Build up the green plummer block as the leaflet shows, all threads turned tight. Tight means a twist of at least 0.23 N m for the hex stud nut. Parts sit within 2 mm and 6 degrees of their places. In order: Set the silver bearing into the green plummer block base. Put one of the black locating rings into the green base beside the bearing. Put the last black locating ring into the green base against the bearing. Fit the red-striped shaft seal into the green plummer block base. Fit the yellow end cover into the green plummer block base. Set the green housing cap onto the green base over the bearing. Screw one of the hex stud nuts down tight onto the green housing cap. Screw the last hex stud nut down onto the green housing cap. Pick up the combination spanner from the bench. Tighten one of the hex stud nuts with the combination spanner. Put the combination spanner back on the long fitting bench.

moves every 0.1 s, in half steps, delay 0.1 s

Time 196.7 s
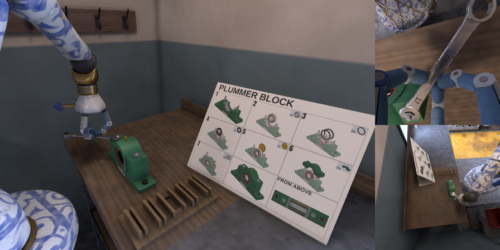C526 R420588412499600494509507599010t500478633i507505633m493504633e422482347

hold
hold
R502500511500514500500
R506500520500528500500
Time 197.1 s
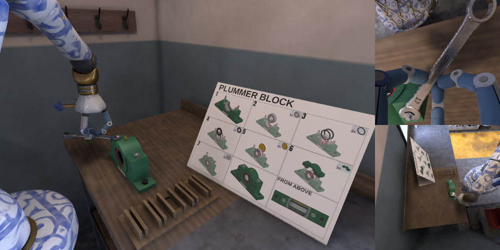C526 R420588413499600494511507599010t500478633i507505633m493504633e422482348

R509500524500534500500
R509498524500536500500
R512498523500536500500
R514498523500534500500
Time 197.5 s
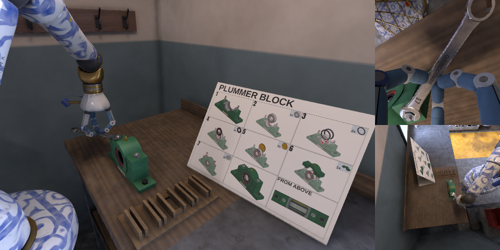C526 R421588418497600494536507593010t500478633i507505633m494504633e424484351

R516500524500534500500
R516500522500534500500
R518498520500534500500
R521498518502536500500
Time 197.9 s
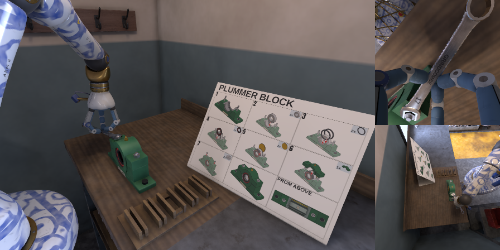C526 R424588422495600494558508581010t500477633i507504633m494504633e425486355

R521500518502536498500
R521498517500534498500
R520498514500526500500
R516500509500518500500
